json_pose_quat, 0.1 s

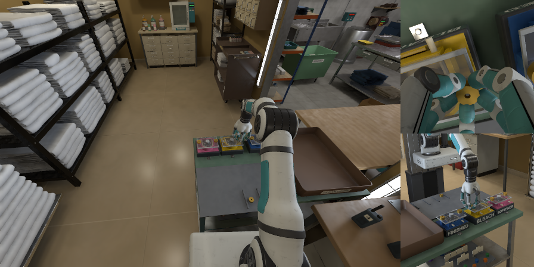R 726 -91 944, 0 0 -100, -93 -38 0, 20, tips 0 -17 146, 16 -7 147, 10 15 146, -12 15 146, -17 -5 147. Base. Camera 26 185 1673, 72 -2 -70, -2 -100 0
{"arm": {"position": [0.726, -0.091, 0.944], "rotation": [0.001, -0.830, 0.558, 0.001], "gripper": 0.020, "thumb": [0.000, -0.017, 0.146], "index": [0.016, -0.007, 0.147], "middle": [0.010, 0.015, 0.146], "ring": [-0.012, 0.015, 0.146], "little": [-0.017, -0.005, 0.147]}, "base": [0.000, 0.000, 0.000]}

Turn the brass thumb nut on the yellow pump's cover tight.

{"arm": {"rotation": [0.001, -0.750, 0.661, 0.000], "gripper": 0.018}}
